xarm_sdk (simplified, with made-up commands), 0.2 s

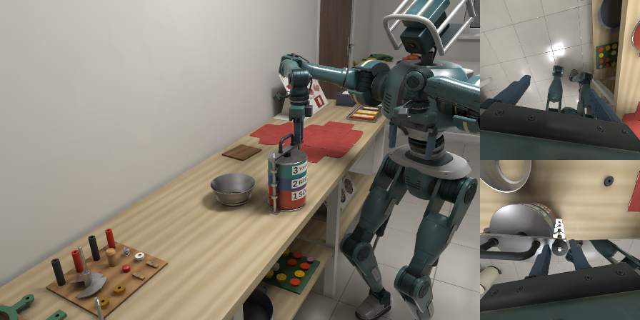R 429 -201 1031, -1 0 -100, -80 -60 1, 37. L 314 161 1061, 0 0 -100, 0 -100 0, 110. Base. Camera 1310 793 1526, -49 -77 -40, -83 55 -5
right.set_servo_cartesian([429.0, -201.1, 1030.7, 179.6, 0.1, -53.3])
right.set_gripper_position(285)
left.set_servo_cartesian([313.7, 161.0, 1061.1, 180.0, 0.0, 0.1])
left.set_gripper_position(850)
base.move(0.0, 0.0, 0.0)

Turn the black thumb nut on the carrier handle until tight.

right.set_servo_cartesian([429.1, -201.0, 1030.7, 179.6, 0.1, -23.8])
left.set_servo_cartesian([313.7, 161.1, 1061.0, 180.0, 0.0, 0.1])
base.move(0.2, 0.1, 0.0)
